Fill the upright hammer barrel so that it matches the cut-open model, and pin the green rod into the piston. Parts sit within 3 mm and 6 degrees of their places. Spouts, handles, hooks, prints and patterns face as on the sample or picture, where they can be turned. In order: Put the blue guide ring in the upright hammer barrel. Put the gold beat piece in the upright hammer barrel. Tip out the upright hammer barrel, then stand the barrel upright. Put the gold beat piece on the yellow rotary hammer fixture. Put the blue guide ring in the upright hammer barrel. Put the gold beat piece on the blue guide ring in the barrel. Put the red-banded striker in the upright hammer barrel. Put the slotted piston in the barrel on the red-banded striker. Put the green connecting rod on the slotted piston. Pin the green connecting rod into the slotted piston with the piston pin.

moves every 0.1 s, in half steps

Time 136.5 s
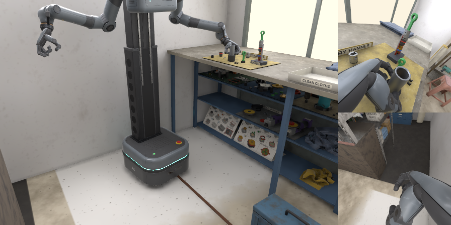C524 R348564582560577478424546454022t517519607i526573609m506544575r487540566e406531667 L608588689475559423403481517015t516476607i526433609m506456566r487460559e516529752

L503476501
L503462501i498524485m500499498r500499499
L501454502
L501454502
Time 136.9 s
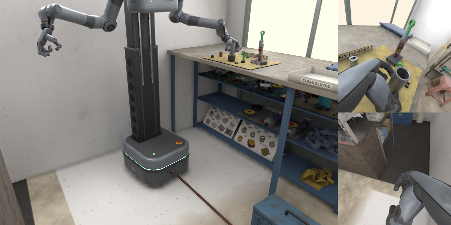C524 R349564582560577478424546454022t517519607i526573609m506544575r487540566e406531666 L609583689475559423403480517015t515476607i526433610m506456564r487458557e514526754

L499460503
L499474503
hold
L495494504
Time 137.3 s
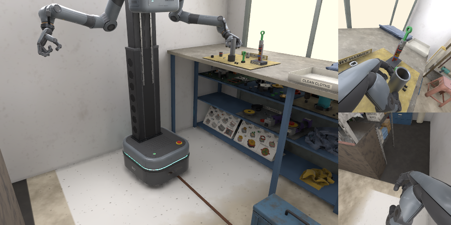C524 R349564582560577478424546454022t517519607i526573609m506544575r487540566e405531666 L609577689475559423403480517015t515476608i526433610m506455563r487458557e512524755

hold
L495494504
L499486509506496498500
L502480516514492497500
